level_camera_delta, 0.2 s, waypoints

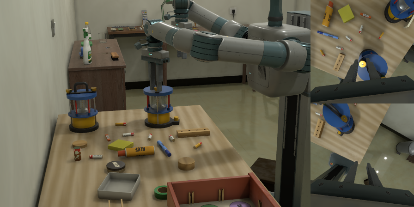R 119 421 2150, 0 100 0, -44 0 90, 35. L -10 503 1858, 0 100 0, -67 0 74, 32. Base. Camera 688, -1 30 96, 100 3 0

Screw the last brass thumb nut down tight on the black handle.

R500500500500499500500 L503500498500428500501 B500500500
